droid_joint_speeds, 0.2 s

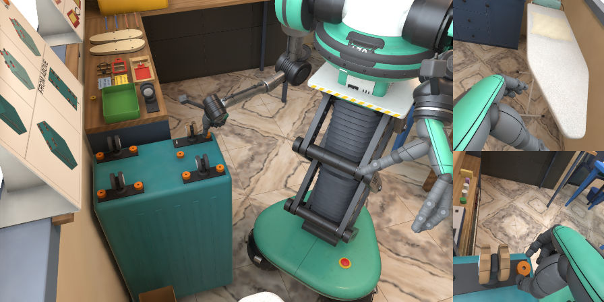R joints -17 4 17 113 -26 -114 139, 198 -435 745, 10 -24 -97, -92 -39 0, 20, tips 15 23 124, 15 71 125, 6 44 74, -10 40 66, -22 39 59. L joints 70 65 -57 135 -136 97 -34, 483 211 1109, 59 -40 -70, -36 -91 21, 96, tips 15 12 123, 21 -106 124, 4 -106 125, -13 -107 122, -28 -104 102. Torso joints 299. Base. Camera 944 232 1568, -58 -45 -68, -60 80 -2

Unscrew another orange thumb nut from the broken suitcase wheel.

[0.01, -0.02, -0.01, -0.07, -0.01, 0.06, 0.03, 0.80, 0.000, 0.000, 0.000, 0.000, 0.000, 0.000, 0.000, 0.000, 0.000, 0.000, 0.000, 0.000, 0.000, 0.000, 0.000, 0.00, 0.00, 0.00, 0.00, 0.00, 0.00, 0.00, 0.00, 0.000, 0.000, 0.000, 0.000, 0.000, 0.000, 0.000, 0.000, 0.000, 0.000, 0.000, 0.000, 0.000, 0.000, 0.000, 0.000, 0.000, 0.000, 0.00]
